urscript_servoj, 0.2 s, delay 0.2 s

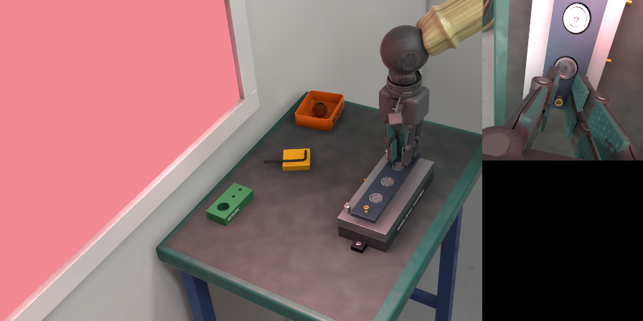R joints 142 19 38 102 138 62 130, 717 -75 890, 0 0 -100, 99 11 0, 18. Torso joints 403. Camera 119 808 1746, 61 -48 -62, -69 -71 -13
servoj([2.4787, 0.3385, 0.6626, 1.7829, 2.4166, 1.0816, 2.2704])
rq_move(213)
set_torso([0.403])

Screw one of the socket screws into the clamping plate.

servoj([2.4347, 0.4010, 0.7445, 1.7993, 2.3263, 1.1330, 1.9231])
